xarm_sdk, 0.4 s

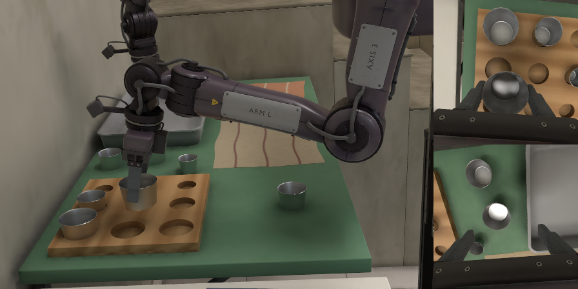R 560 -239 132, 0 0 -100, 0 -100 0, 110. L 523 146 101, 21 0 -98, 1 -100 0, 70. Base. Camera 272 1133 556, 9 -93 -36, -99 -7 -8
right.set_servo_cartesian([560.2, -239.2, 131.9, -179.9, 0.1, -0.2])
right.set_gripper_position(850)
left.set_servo_cartesian([523.3, 146.2, 100.5, -179.9, -12.4, 0.4])
left.set_gripper_position(538)
base.move(0.0, 0.0, 0.0)

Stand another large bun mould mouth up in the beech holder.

right.set_servo_cartesian([559.9, -239.2, 132.0, -180.0, 0.1, -0.2])
left.set_servo_cartesian([550.8, 163.9, 77.3, -179.8, -12.6, 0.4])
left.set_gripper_position(517)
base.move(-0.1, 0.0, 0.0)
